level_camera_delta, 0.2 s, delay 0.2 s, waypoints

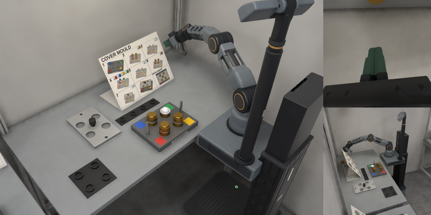R 36 934 1695, -69 62 38, -48 1 -88, 0. Base. Camera 1967, 0 65 76, 100 -1 0

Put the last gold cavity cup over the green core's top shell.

R506537510500530500557 B500500500
